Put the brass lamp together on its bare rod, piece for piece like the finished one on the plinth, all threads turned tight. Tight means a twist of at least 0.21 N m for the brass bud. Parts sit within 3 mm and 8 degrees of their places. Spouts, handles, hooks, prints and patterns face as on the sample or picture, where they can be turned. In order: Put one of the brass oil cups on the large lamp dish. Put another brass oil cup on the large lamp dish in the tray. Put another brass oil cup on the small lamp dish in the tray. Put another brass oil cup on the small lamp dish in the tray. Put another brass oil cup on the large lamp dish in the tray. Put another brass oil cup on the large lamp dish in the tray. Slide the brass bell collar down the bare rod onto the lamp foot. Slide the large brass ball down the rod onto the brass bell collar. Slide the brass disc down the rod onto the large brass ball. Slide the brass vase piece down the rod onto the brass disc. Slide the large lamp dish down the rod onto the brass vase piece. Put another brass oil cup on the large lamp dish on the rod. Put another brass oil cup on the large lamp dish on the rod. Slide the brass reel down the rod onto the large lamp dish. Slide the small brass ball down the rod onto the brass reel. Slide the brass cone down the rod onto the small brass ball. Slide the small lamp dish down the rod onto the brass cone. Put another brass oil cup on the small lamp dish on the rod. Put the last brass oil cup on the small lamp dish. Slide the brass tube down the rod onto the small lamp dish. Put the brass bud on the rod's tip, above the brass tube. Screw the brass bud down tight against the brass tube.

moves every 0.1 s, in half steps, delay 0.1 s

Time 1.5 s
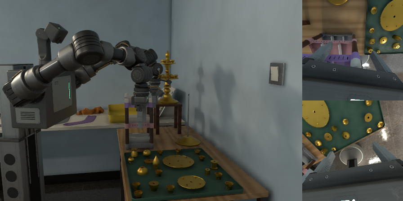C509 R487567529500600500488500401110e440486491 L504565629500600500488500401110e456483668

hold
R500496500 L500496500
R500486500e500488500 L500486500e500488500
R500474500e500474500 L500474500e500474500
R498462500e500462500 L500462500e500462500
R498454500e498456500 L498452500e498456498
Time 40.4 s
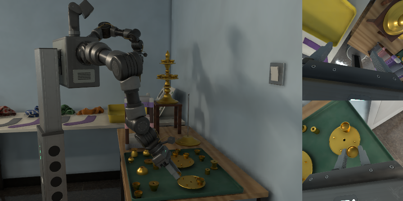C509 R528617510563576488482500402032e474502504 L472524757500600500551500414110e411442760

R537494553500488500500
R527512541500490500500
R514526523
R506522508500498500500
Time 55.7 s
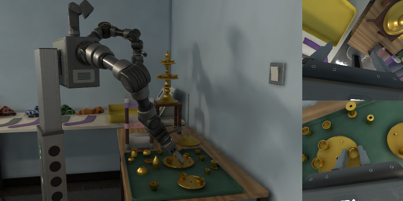C509 R537620555564577505508500400032e481514512 L472524757500600500551500414110e410442760

hold
R500502500
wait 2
R500500500500500500510
hold
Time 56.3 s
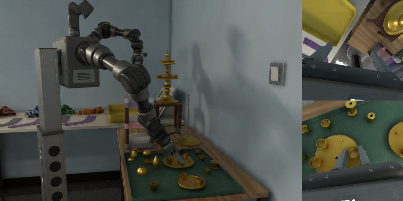C509 R536621555564577505509500400032e481515513 L472524757500600500551500414110e410442760

hold
hold
hold
hold
R494488500
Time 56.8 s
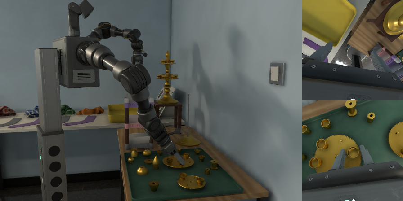C509 R536621555564577505509500400042e481515513 L472524757500600500551500414110e411442760

R482470499
R466454494500498500530
R448446491500492500500
R433458486500484500500
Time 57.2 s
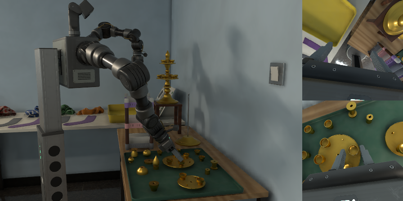C509 R533616554564577506509500400042e480511510 L472524757500600500551500414110e411442760

R424482484500476500500
R415500483500472500500
R406502487502468499500
R398500484502464499500
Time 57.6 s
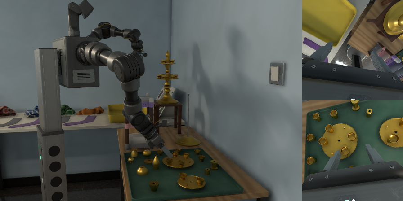C509 R517610551562577515524500403072e475503505 L472524757500600500551500414110e411442760

R397498476500464500500
R406506472500468500500
R424518469500474500500
R449532475500482500500
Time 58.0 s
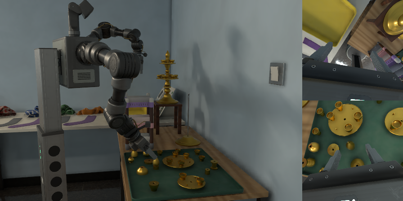C509 R496611547556577531548500412072e471502502 L472524757500600500551500414110e411442760

R475538484
R492532493500498500500
R498516499
hold
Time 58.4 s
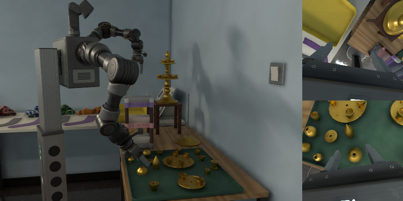C509 R489618543554577535555500416072e470508503 L472524757500600500551500414110e410442760

R499500502500500500500
hold
R498512499
R496532499
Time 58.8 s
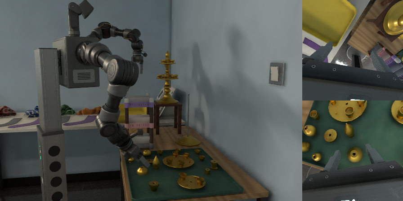C509 R489618543554577535555500416072e470509503 L472524757500600500551500414110e410442760

R496544499
R498544499
R498530499e501530511
R498514499
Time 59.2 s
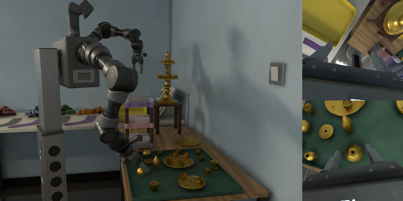C509 R488626543554577536555500416072e469516504 L472524757500600500551500414110e410442760

hold
hold
R500498500500500500460
R500498500500500500460
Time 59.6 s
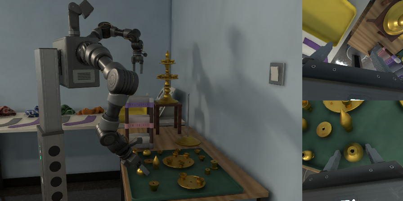C509 R488628543554577535555500416072e469518505 L472524757500600500551500414110e410442760

R500500500500500500460
R500500500500500500460
R500500500500500500490
R500500500500500500490
R501488502500500500490
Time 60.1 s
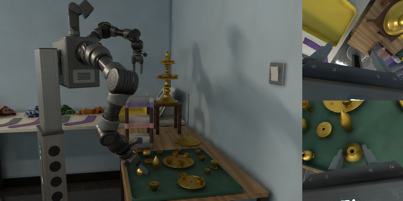C509 R488628543554577535555500416053e469517505 L472524757500600500551500414110e410442760

R502464507500498500500
R508436521500492500500
R515416540500482500500
R524414561501474498500
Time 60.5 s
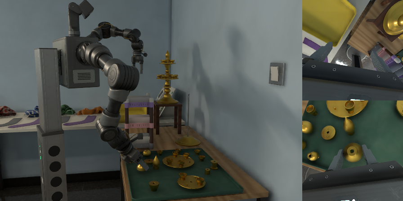C509 R489619546552577537558500419053e471506503 L472524757500600500551500414110e411442760

R529420577501468498500
R533430585502466501500
R536436590502464501500
R539442593500464500500
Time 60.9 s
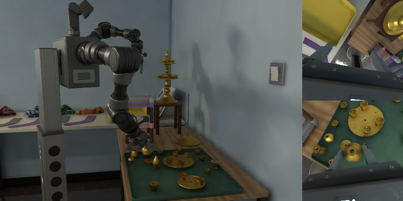C509 R495605559544577547573500432053e472495502 L472524757500600500551500414110e410442760

R542446592500468500500
R547446589500472500500
R551446588500476500500
R554450585500482500500
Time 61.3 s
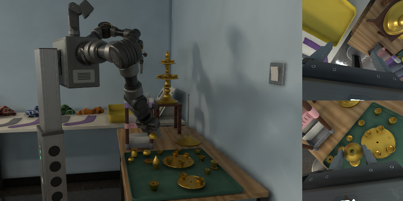C509 R505592581531577556588500453053e474490503 L472524757500600500551500414110e410442760

R557452584502486501500
R561452583500488500500
R563452583500492500500
R562454581500496500500
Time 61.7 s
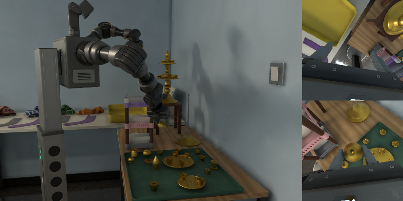C509 R516583597525577559592500461053e478496506 L472524757500600500551500414110e410442760

R562452581501496498500e554536551
R560450580
R558446580
R556444579
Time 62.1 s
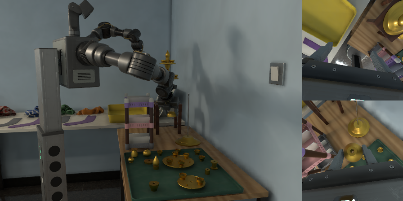C509 R530571616523577560593500464053e493505520 L472524757500600500551500414110e410442760

R554442579
R551438580
R550436579500502500500
R550436579500504500500
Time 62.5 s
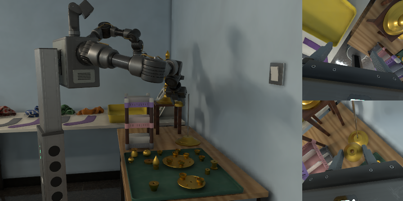C509 R541561631523577560593500464053e502507532 L472524757500600500551500414110e410442760

R550436579500504500500
R548442579500504500500
R547450574
R538468561501504498500
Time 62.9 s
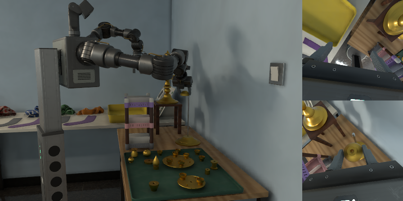C509 R553547650524577559592500462053e514503556 L472524757500600500551500414110e410442760

R525490543
R513504520
R505504506
hold
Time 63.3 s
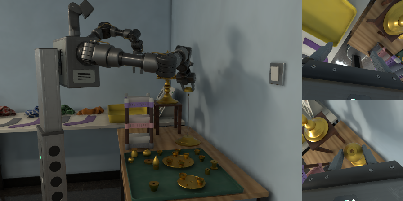C509 R558545658526577559592500460053e515503563 L472524758500600500551500414110e410442760

R498498499
hold
hold
hold
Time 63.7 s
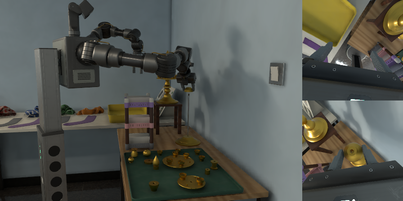C509 R558545658526576559592500460053e515503563 L472524757500600500551500414110e410442760

R498498499
hold
hold
hold
R500510500
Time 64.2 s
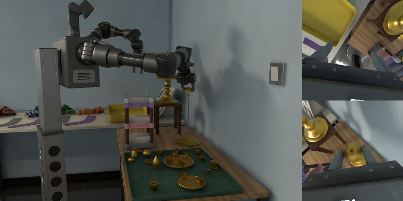C509 R558545658526576559592500460053e515503563 L472524757500600500551500414110e410442760

R501522498
R501530498e499506498
R501534498e497512497
R498554499e494526498
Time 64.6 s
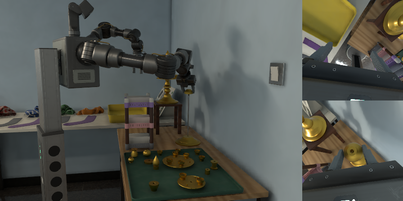C509 R558550658526576559592500460053e515505562 L472524757500600500551500414110e411442760

R498572499
R498584499
R498588499
R498592499
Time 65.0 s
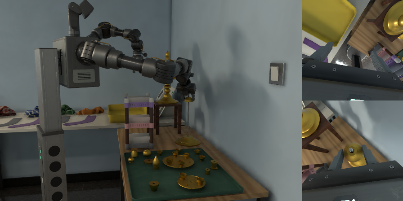C509 R558563658526576559592500460053e513512562 L472524758500600500551500414110e411442760

R498588499
R498588499
R498588499
R500590500e487538515
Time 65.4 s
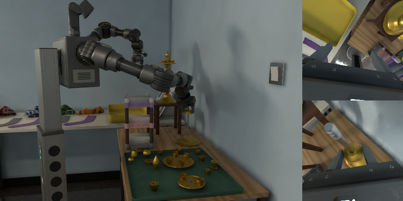C509 R558582658526576559592500460053e510522563 L472524757500600500551500414110e411442760

R500590500
R500588500
R498586499
R498580499
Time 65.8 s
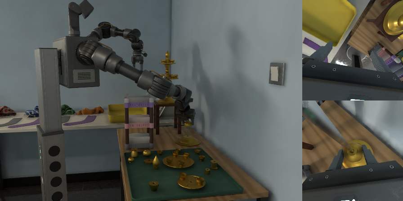C509 R558602658526577559592500460053e507531567 L472524757500600500551500414110e411442760

R498568499
R499548498
R498530499
R500512500
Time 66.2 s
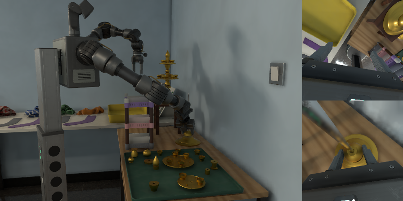C509 R558618658526576559592500460053e504539573 L472524757500600500551500414110e411442760

R498502499
hold
hold
R500500500500500500513
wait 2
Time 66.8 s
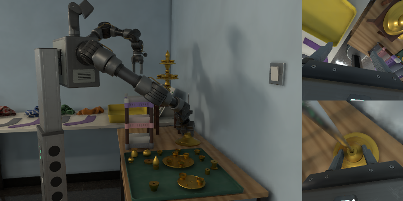C509 R558619658526576559592500460053e504539573 L472524757500600500551500414110e411442760

hold
hold
hold
R495490490
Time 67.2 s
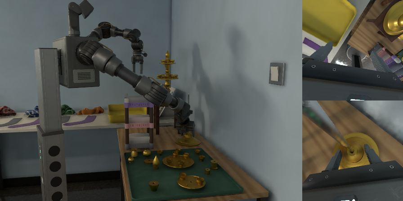C509 R558619658526576559592500460066e504539573 L472524757500600500551500414110e411442760

R488478476
R478466456500498500497
R466456438500496500500e499470412
R453458428500490500500
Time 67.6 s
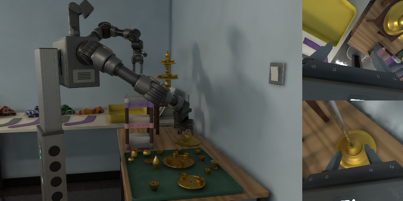C509 R554612649526577559592499461063e503535560 L472524758500600500551500414110e411442760

R439472424499484502500
R428490425501478502500
R423506429502472501500
R420514432500470500500
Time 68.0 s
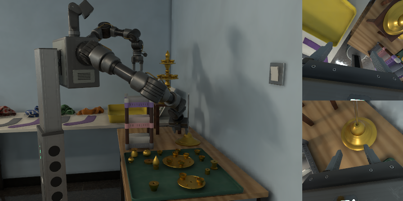C509 R541609635518576562596500472063e500531545 L472524757500600500551500414110e410442760

R417512434500470500500
R415504433499472502500
R415498433499474502500
R416496431500476500500e473460442
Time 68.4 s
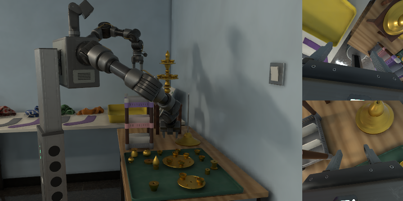C509 R524610621505577564600500493063e494526532 L472524757500600500551500414110e410442760

R416494431502478501500
R417492436502482501500
R416492438500484500500
R420498441500484500500
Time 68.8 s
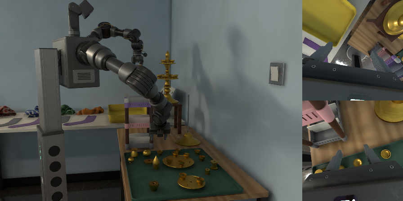C509 R506609607495576564600499508063e488518519 L472524757500600500551500414110e410442760

R427510445499486502500
R444524458499490502500
R466532475
R486530490
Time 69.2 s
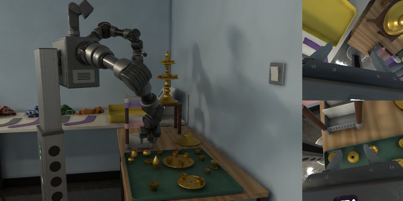C509 R492612596489577563599500517063e482513512 L472524757500600500551500414110e410442760

hold
hold
hold
R500514494
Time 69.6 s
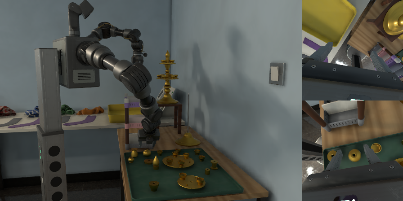C509 R491615596489577563599500517063e482514513 L472524757500600500551500414110e410442760

R501530490
R500542492
R501544498
R500536500
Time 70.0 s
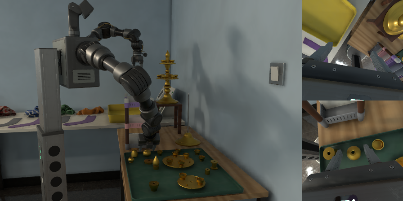C509 R492623594489577563599500517063e482519515 L472524757500600500551500414110e410442760

R498526499
R499514498
hold
hold
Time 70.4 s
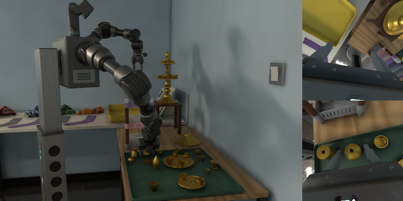C509 R491626594489577563599500517063e482522516 L472524757500600500551500414110e410442760

R499500502500500500460
R499500502500500500460
R500500500500500500460
hold
R500498500500500500460
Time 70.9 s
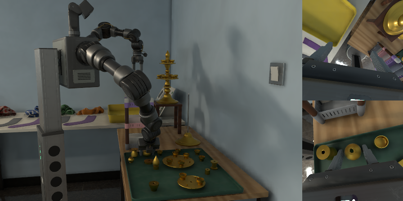C509 R491626594489577563599500517046e482522516 L472524757500600500551500414110e410442760

R500498500500500500490
R502494501501500498490
R505474504501500498490
R508448509
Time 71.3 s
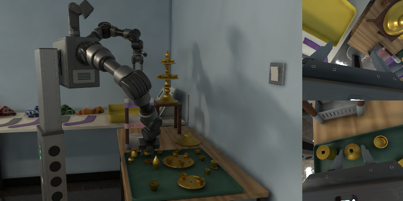C509 R492626594490577563599500517045e482522516 L472524757500600500551500414110e410442760

R523426521
R542414535
R556418550
R566428559499502502500e532486524
